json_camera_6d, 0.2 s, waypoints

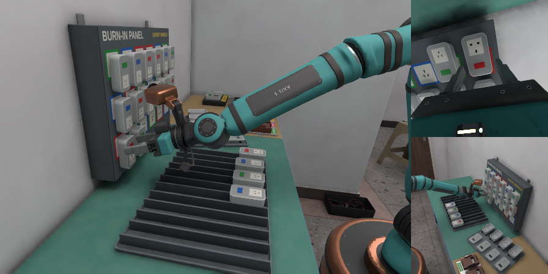R -197 21 710, -96 16 25, -17 38 -91, 69. Camera 437, 4 -92 -39
{"arm": {"position": [-0.197, 0.021, 0.710], "rotation": [0.238, 0.912, 0.335, -0.171, 0.379, -0.909], "gripper": 0.069}}

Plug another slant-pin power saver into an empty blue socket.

{"arm": {"position": [-0.170, 0.021, 0.703], "rotation": [0.335, 0.892, 0.303, -0.172, 0.374, -0.911], "gripper": 0.069}}
